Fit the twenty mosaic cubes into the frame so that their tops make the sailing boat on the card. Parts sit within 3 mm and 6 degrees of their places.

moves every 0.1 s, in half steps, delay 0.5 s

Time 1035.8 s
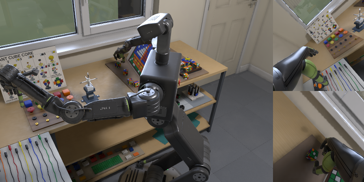C536 R471759714500600500428500570030t516516607i516578608m507544574r490540566l478539559e538677651 L366687492500600500549500413096t515512623i521394624m504394625r487393622l472396602e439670446

R500496496
hold
hold
R494498492499498498500
R488500486498496496500
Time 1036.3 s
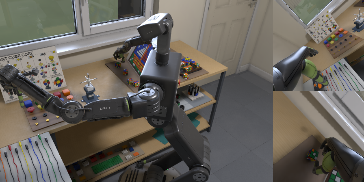C536 R471759714500600500428500570030t516516607i516578608m507544574r490540566l478539559e538677651 L366687492500600500549500413096t515512623i521394624m504394625r487393622l472396602e439670447

R492510489
R498518496
R501518497
R503512496
R503506496
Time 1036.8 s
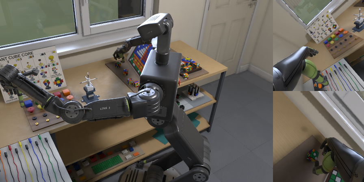C536 R470759714500600500428500569030t516516607i516578608m507544574r490540566l478539559e537677651 L366687492500600500549500413096t515512623i521394624m504394625r487393622l472396602e439670447

R501500497
hold
hold
hold
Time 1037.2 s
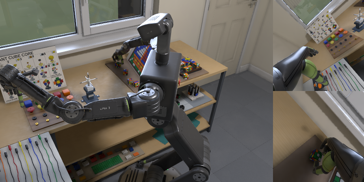C536 R469763713501600499427502568030t516516607i516578608m507544574r490540566l478539559e534679650 L366687492500600500549500413096t515512623i521394624m504394625r487393622l472396602e439670447

hold
hold
R504494498
hold
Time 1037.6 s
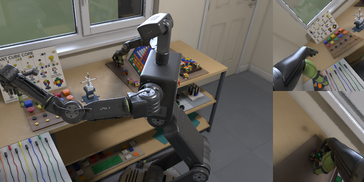C536 R469764713501600499427501568030t516516607i516578608m507544574r490540566l478539559e534679650 L366687492500600500549500413096t515512623i521394624m504394625r487393622l472396602e439670447

R501496497
hold
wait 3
R500498496
hold
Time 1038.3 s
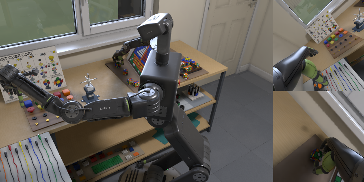C536 R469764713501600499427501568030t516516607i516578608m507544574r490540566l478539559e534679650 L366687492500600500549500413096t515512623i521394624m504394625r487393622l472396602e439670447

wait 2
Rt502512500i502488500
hold
Ri501490500
Rt500499499i500499499
Rt499500498i500495497m500500498r500500498l501500498
Rt500505497i502492496m500500497r500500497
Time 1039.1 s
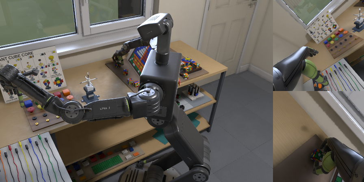C536 R469764713501600499427501568030t516516607i516578608m507544574r490540566l478539559e534679650 L366687492500600500549500413096t515512623i521394624m504394625r487393622l472396602e439670447

R503480496t500508497i501491496m500500497r500500497l501500497
R503450496t501509497i502489497m500500497r500500497
R502422495500504500500t501510497m500500497r500500497l500500498
R501402488500508500500i502489496m500500497r500500497l500500498
